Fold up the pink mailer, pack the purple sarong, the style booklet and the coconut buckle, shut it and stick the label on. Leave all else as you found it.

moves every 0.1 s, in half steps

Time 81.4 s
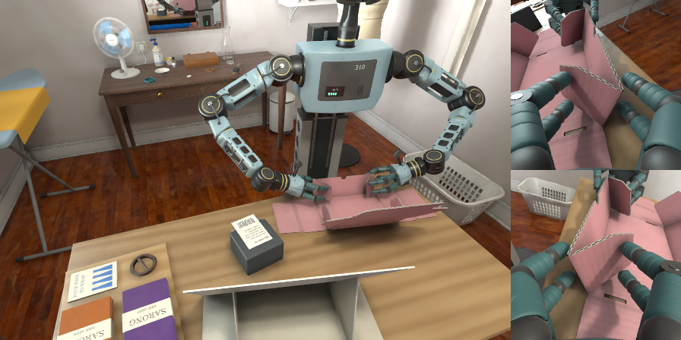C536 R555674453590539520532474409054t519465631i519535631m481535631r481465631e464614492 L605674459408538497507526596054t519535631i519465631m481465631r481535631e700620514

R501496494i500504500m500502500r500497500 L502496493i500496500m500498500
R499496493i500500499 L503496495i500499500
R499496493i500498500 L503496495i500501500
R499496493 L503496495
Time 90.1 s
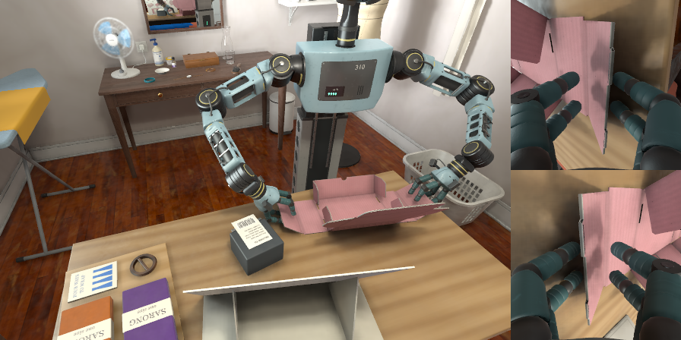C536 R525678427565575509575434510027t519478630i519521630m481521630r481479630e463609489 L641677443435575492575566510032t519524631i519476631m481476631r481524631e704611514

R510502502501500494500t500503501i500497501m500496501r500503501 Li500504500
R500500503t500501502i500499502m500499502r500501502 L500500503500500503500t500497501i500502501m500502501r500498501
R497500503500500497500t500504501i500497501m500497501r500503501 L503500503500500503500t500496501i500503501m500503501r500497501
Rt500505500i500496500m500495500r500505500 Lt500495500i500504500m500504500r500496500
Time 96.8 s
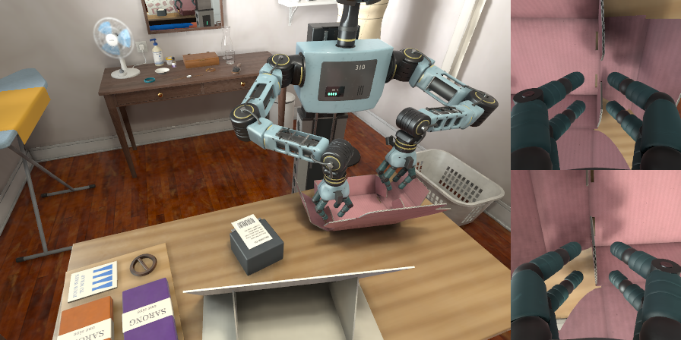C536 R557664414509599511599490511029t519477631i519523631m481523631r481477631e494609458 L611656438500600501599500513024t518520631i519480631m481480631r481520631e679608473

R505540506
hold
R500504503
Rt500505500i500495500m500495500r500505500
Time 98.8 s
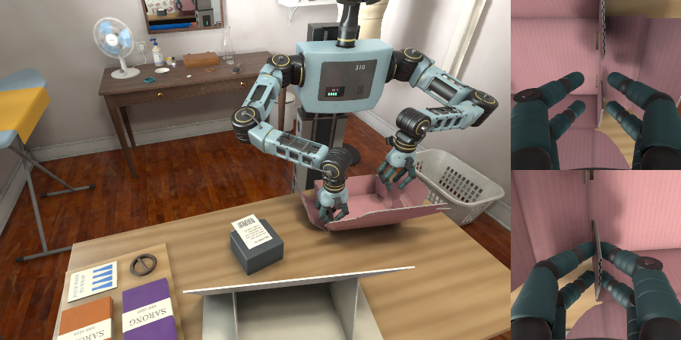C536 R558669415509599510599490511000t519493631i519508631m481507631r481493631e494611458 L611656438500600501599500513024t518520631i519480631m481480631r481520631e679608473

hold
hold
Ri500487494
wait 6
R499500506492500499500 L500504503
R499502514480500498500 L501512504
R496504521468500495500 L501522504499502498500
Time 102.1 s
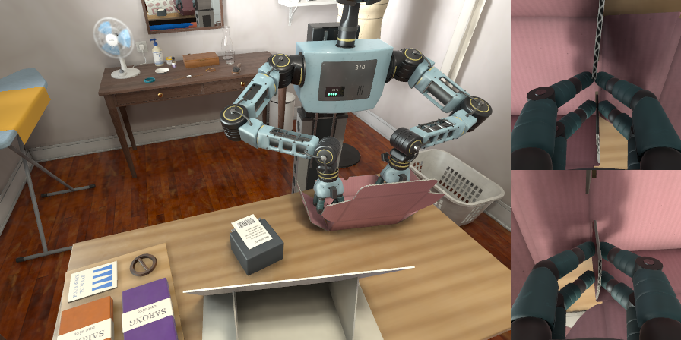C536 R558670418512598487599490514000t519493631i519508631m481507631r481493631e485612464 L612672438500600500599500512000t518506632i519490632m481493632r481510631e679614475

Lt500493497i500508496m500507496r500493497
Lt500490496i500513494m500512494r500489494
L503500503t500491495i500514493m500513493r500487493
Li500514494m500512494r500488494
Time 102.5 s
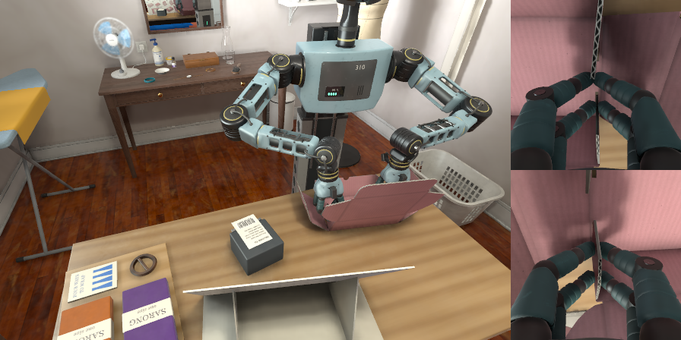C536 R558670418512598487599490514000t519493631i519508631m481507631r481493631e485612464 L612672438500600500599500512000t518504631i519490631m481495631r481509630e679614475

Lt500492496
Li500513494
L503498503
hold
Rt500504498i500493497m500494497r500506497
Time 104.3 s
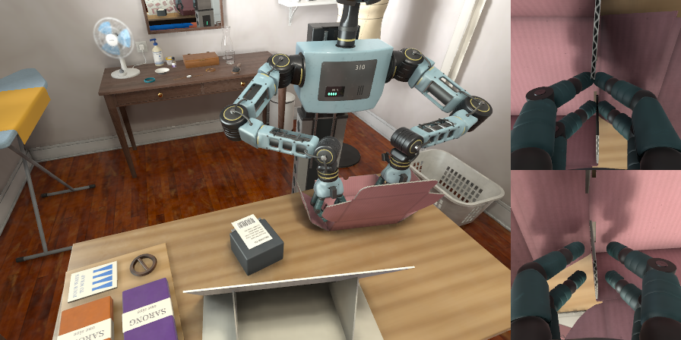C536 R558670418512598487599490514022t519481631i519519631m481519631r481481631e485612464 L612672438500600500599500512000t519505631i519490631m481495631r481509630e679614476

R498494507494500499500t500499500i500501500m500501500r500499500 L501504502494500499500
R494482521484500500500 L501514502486500499500
R491472533475500497500 L501524504475500497500
R490466539469500497500m500501500 L501532504469500497500
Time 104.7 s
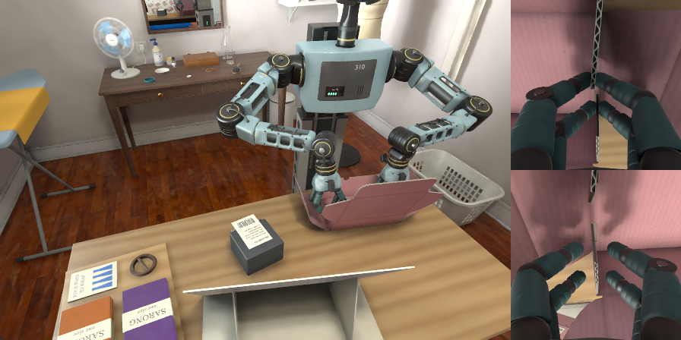C536 R557667422513597478598490515024t519480631i519520631m481519631r481480631e482611466 L612674439501600491599500512000t518504631i519490631m481495630r481509630e680614477

R490466539468500495500 L501538504468500495500
R492466538468500495500 L503540503468500495500
R494470533473500496500 L503534503473500496500
R498480523483500498500 L501522504483500498500
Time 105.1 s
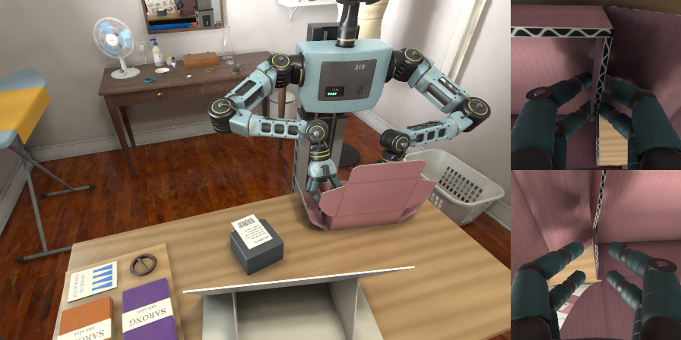C536 R555662427515591461598490516024t519480631i519520631m481520631r481480631e475610472 L612679438504597474599500512000t518504631i519490631m481495630r481509630e681617479

R499490511
hold
hold
hold
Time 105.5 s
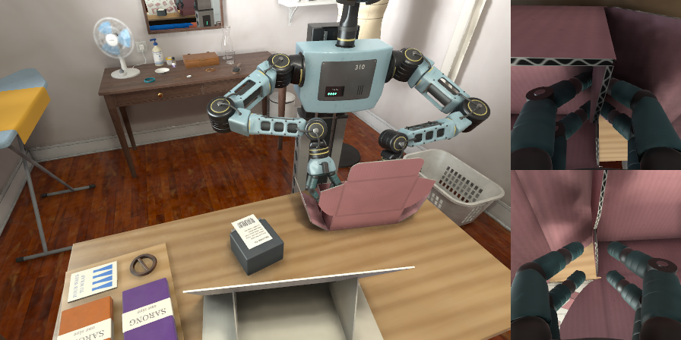C536 R555661428515590460598491516024t519480631i519520631m481520631r481480631e474609473 L612679438503596472599500512000t518504631i519490631m481495630r481509630e682617480

R498480507515498496500t500494500i500506500m500506500r500494500 Lt501490495i500517492m500514492r500485493
R497458513529498492500t500482500i500518500m500518500r500482500 Lt501484491i500526485m500524485r500476486
R495442517541496490500t500481500i500520500m500520500r500480500 Lt501480489i500531480m500529481r500471482
R495438517547496488500r500485500 Lt501480488r500471481
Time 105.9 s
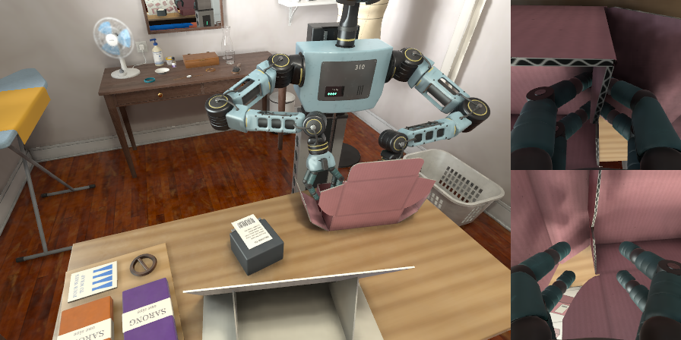C536 R554655430519595474598484516055t519463631i519535632m481535631r481465631e473607473 L612679438503596472599500512000t518504630i519491630m481495630r481508630e682617480

R493440516547496488500e500470490 Lm500528481
R487444516547496485500
R467452514540496480500m500501500
R446462510531496472500
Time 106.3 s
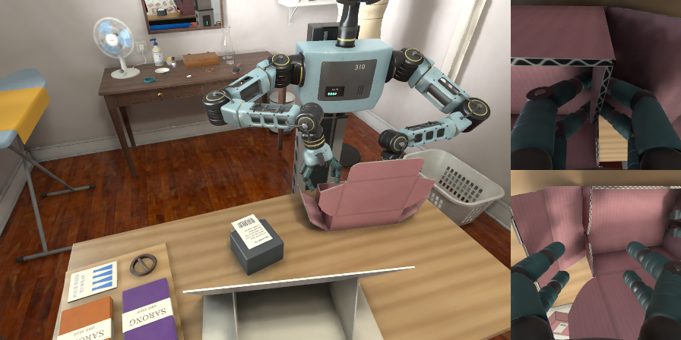C536 R551647432528596498595472512064t519460631i519540631m481540631r481460631e472602473 L612679438503596472599500512000t518504630i519491630m481495630r481508630e682617480

R417478506521496462500
R395494501514498457500
R379504498509500454500
R375510496506500454500 Li500531480
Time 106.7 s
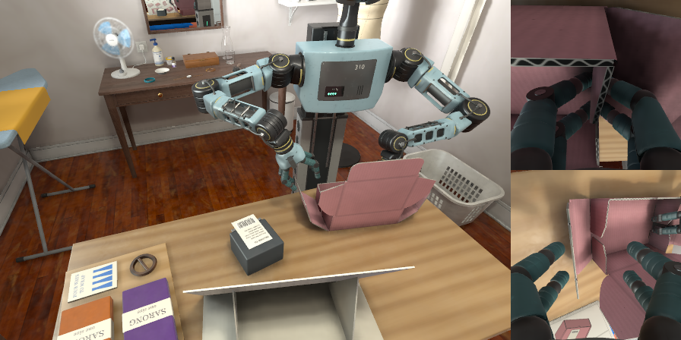C536 R535645433551586507585449510064t519460631i519540631m481540631r481460631e461599487 L612679438503596472599500512000t518504630i519491630m481496630r481508630e682617480

R381520496505500452500 L504506502
R393534499505500452500
R420566503505500452500
R452594508505500455500
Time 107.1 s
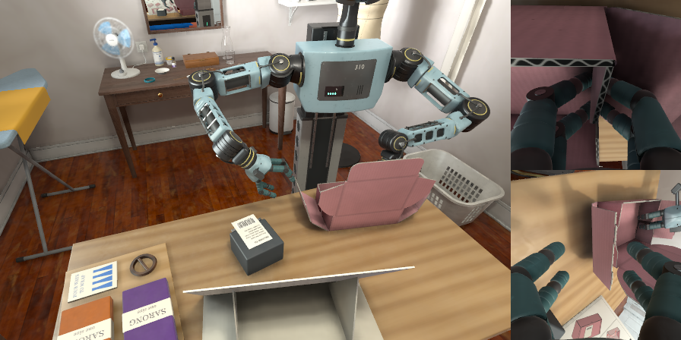C536 R519652433572568510568427508064t519460631i519540631m481540631r481460631e457595498 L612679438503596472599500512000t518504630i519491630m481495630r481508630e682617480

R497612513503500466500
R530610514502502477500
R536578512501502489500
Lt501481489i499531479m499528481r499471482
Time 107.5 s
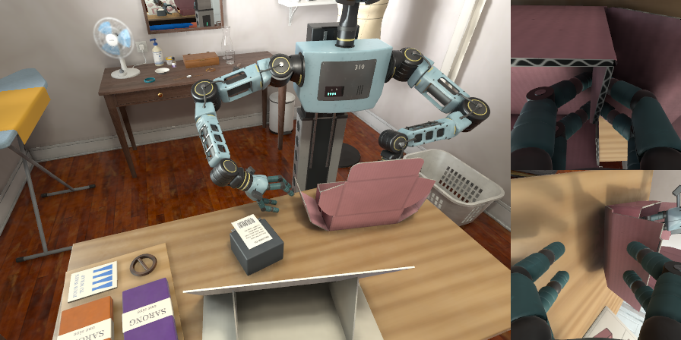C536 R521668434581557510557418507064t519460631i519540631m481540631r481460631e459603496 L612679438503596472599500512000t518504630i519491630m481495630r481508630e682617480

hold
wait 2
R503498500
hold
R504498499
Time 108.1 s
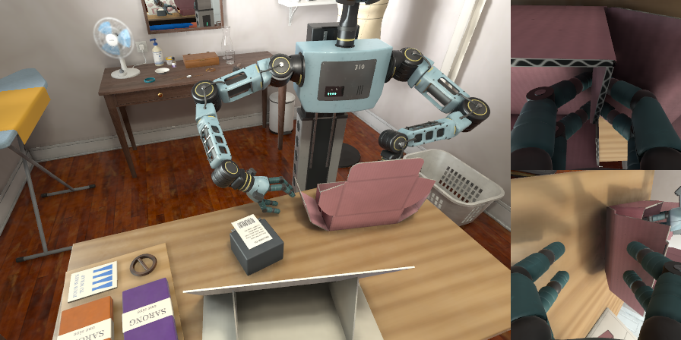C536 R522669435581558510557418507064t519460631i519540631m481540631r481460631e459604496 L612679438503596472599500512000t518504630i519491630m481495630r481508630e682617480

R504498499
R504498499
hold
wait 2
R528498506 L504506502508500501500
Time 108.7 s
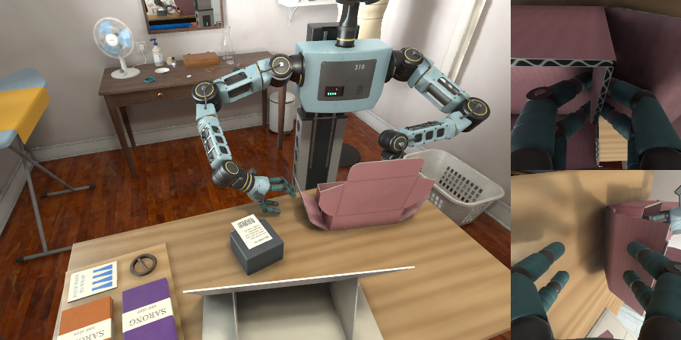C536 R522669434581558510557418507064t519460631i519540631m481540631r481460631e459604495 L612679438503596472599500512000t518504630i519491630m481495630r481508630e682617480

R554496510500498500500e504502489 L503508500514500501500
R580486512 L503508500517500502500e494492489
R587476512 L503510500520500502500t502481489i499532479m499528481r499472482
R590476512500500497500 L504510499520500502500
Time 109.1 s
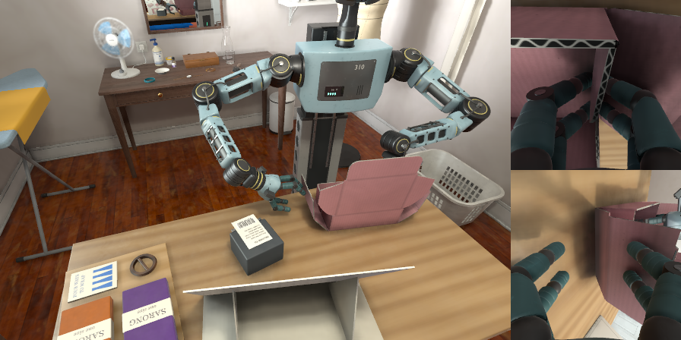C536 R533667436581558511557418507064t519460631i519540631m481540631r481460631e460604494 L612679438503598479599500512000t518504630i519491630m481496630r481508630e681616479

R590482512501500494500 L504510499520500502500
R585496513501500489500 L506510501517500502500
R581506511500500487500i500499500 Li499532479m499528481r499472482
R573512510 L504510502i499532478m499528481r499472482
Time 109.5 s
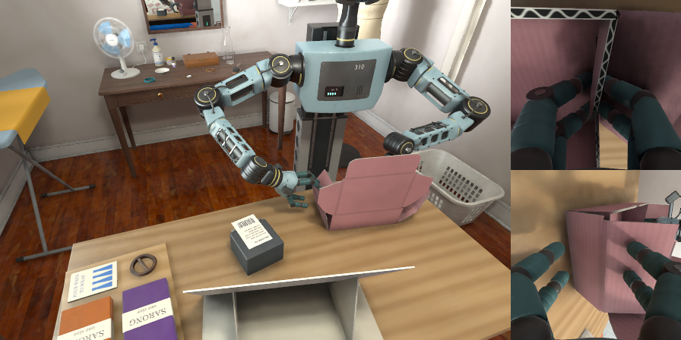C536 R547666438584554511553416507064t519460631i519540631m481541631r481460631e462607491 L612679438501599487599500513000t518504630i519491630m481496630r481508629e680616478

R566514511500500497500m500499500 Li499532478m499528481r499472482
R552514510499500514500 Li499532478m499528481r499472482
R539514507497500531500t500503500i500497500m500496500r500503500 Li499532478m499528481r499472482
R529512504495500545500t500506499i500492499m500491499r500509499 Li499532478m499528481r499472482
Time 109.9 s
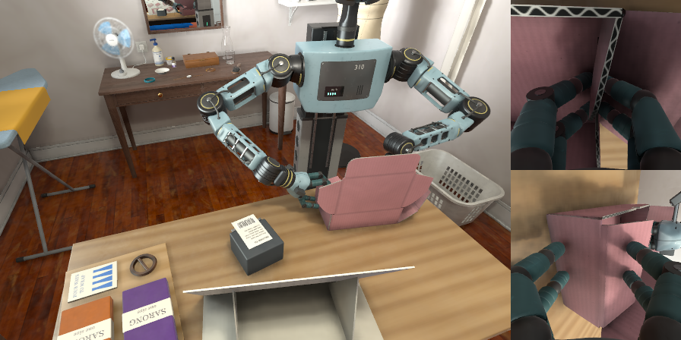C536 R556668439581557511557418507063t519460631i519540631m481540631r481460631e464610487 L612679438501599488599500513000t518504630i519491630m481496630r481508629e680616477

R525512503492500550500i500491499r500509499e515482462 Li499532478m499528481r499472482
R521514501493500552500t500506499i500490499m500490499r500509499 Li499532478m499528481r499472482
R518516500493500552500t500505500i500501500m500501500r500500501 Li499532478m499528481r499472482
R517518502493500552500t500505500i500492499m500492500r500509499 Li499532478m499528481r499472482
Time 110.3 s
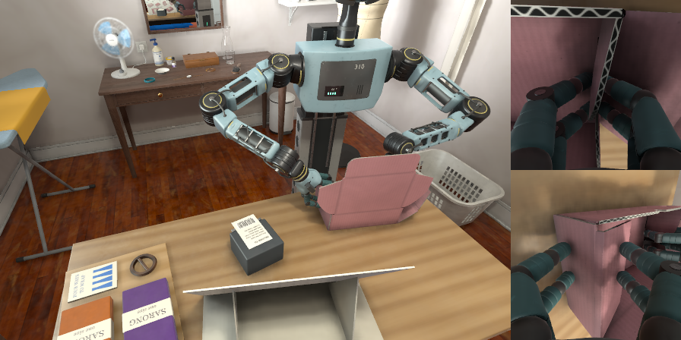C536 R558671439562578509577437510048t519467630i519532630m481532630r481467630e467608481 L612679438501599487599500513000t518504630i519491630m481496630r481508630e680616477

R515520503492500550500 Li499532478m499528481r499472482
R513520503492500548500i500491499r500509499 Li499532478m499528481r498472482
R508520501493500545500t500504500i500493499m500493499r500508499 Li499532478m498528481r498472482
R506522501494500543500i500496500 Li498532478m498528481r498472482
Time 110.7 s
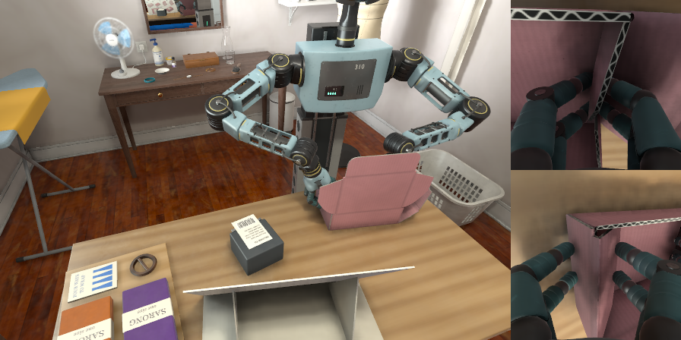C536 R559674439539592505591461512039t519471630i519526630m481526630r481472630e473608474 L612679438501599488599500513000t518504630i519491630m481495630r481508630e680616477

R504522502496500542500i500497500 Li498532478m498528481r498472482
R501520502495500535500i500497500m500497500r500506500 Li498532478m498528481r498472482
R500514500496500527500t500505499i500492499m500493499r500510499 Li498532478m498528481r498472482
R497510500496500521500t500507499i500490498m500491498r500512498 Li498532478m498528481r498472482
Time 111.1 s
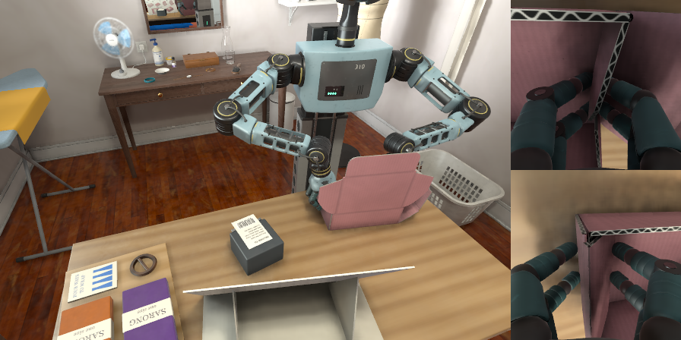C536 R559677439520598502597480512033t519474630i519523630m481523630r481475630e480609468 L612679438501599488599500512000t518504630i519491630m481495630r481508629e680616478

R496508501498500520500t500508499i500489498m500490498r500513497 Li498532478m498528481r498472482
R496510501500500518500t500507499i500489498m500490498r500513497 Li498532478m498528481r498472482
R497510500500500518500t500506499i500489497m500489497r500513497 Li498532478m498528481r498472483
R496510501498498517500t500506498i500488496m500489496r500513496 Li498532478m498528481r498472483
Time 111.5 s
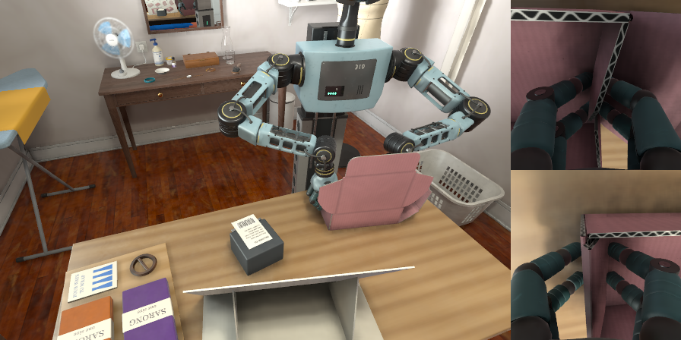C536 R558678439509600501599491512021t519480629i519518629m481518629r481481629e483609465 L612679438501599488599500513000t518504630i519491630m481495630r481508630e680616478

R496510501498498517500i500488496m500489496r500513496 Li498532478m498528481r498472483
R496510501500498516500t500505499i500488496m500489496r500513496 Li498532478m498528481r498472483
R496508501500500513500t500505499i500488496m500488496r500513496 Li498532478m498528481r498472483
R493508501501500504500i500487495m500488496r500513496 Li498532478m498528481r498472483
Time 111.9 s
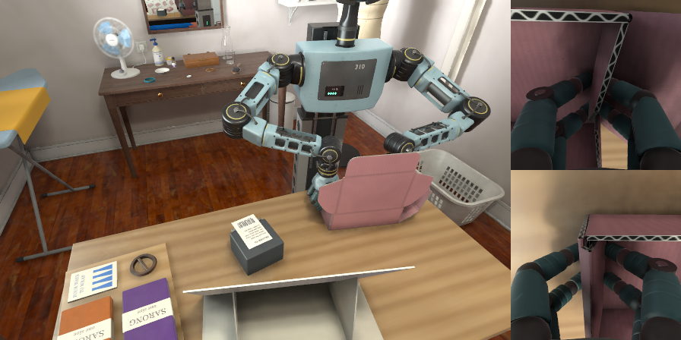C536 R557679439501600500599499513014t519484628i519515629m481514628r481484628e486610463 L612679438501599488599500513000t518504630i519491630m481495630r481508630e680616478

R493508501502500493500t500505498i500487494m500488495r500514495e485494507 Li498532478m498528481r498472483
R490506500505500483500i500486494m500487494r500514494 Li498532478m498528481r498472483
R490506500504500479500t500505498i500486494m500487494r500514494 Li498532478m498528481r498472483
R490506500504498476500i500485493m500486493r500514494 Li498532478m498528481r498472483
